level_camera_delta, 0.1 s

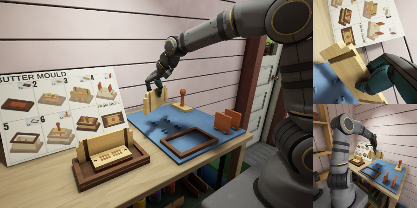R -1 213 670, 17 96 21, -88 5 47, 10, tips 13 26 104, 18 49 105, 4 49 106. Base. Camera 382, 0 35 94, 100 0 0

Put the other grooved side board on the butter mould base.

R492500481498479497490t501508498i500496499m500497499 B500500500
